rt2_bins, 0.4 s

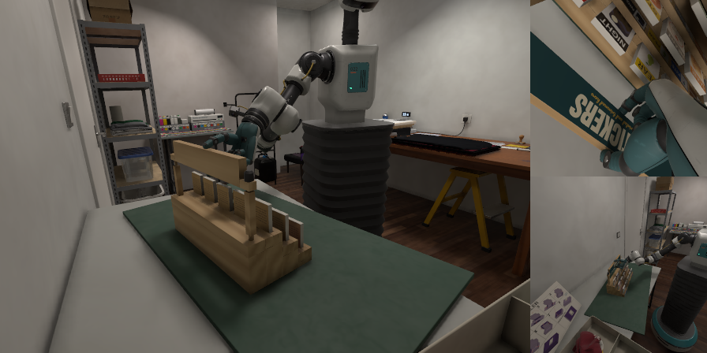R 493 -589 252, 63 -78 -3, -3 2 -100, 31, tips 15 16 124, 14 81 126, 6 45 63, -10 43 56, -22 41 51. Base. Camera 1112 -579 387, -94 18 -29, 19 98 -4

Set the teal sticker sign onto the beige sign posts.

0 128 127 124 128 128 128 211 127 129 127 128 128 128 128 128 128 128 128 128 128 128 128 128 128 128
